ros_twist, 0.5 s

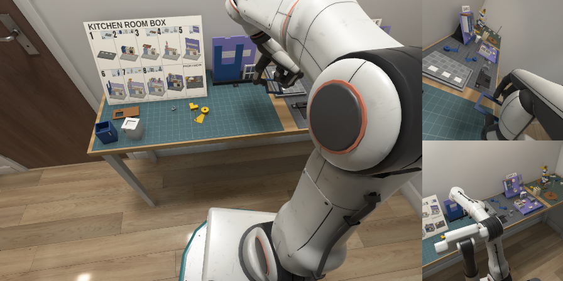R 555 -7 143, -1 1 -100, 1 -100 -1, 29, tips 24 32 156, 23 101 157, 9 64 90, -14 61 80, -32 59 73. Base. Camera 12 163 581, 56 5 -83, 9 -100 0

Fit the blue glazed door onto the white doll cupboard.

twist: {linear: {x: 0.076, y: -0.256, z: -0.001}, angular: {x: 0.01, y: 0.00, z: 0.16}}
gripper: {position: 0.014}
thumb: {thumb_x: 0.000, thumb_y: 0.000, thumb_z: 0.000}
index: {index_x: 0.000, index_y: 0.000, index_z: 0.000}
middle: {middle_x: 0.000, middle_y: 0.000, middle_z: 0.000}
ring: {ring_x: 0.000, ring_y: 0.000, ring_z: 0.000}
little: {little_x: 0.000, little_y: 0.000, little_z: 0.000}
cmd_vel: {linear: {x: 0.000, y: 0.000}, angular: {z: 0.000}}
